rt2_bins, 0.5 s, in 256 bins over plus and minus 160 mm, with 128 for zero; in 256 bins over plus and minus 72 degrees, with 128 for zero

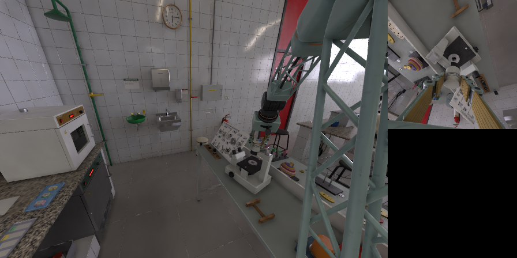R 647 -451 317, 38 -28 -88, 59 80 0, 52. Base. Camera 68 180 713, 88 -30 -37, -32 -95 0

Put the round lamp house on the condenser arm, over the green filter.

0 128 128 128 128 128 128 160 128 128 128
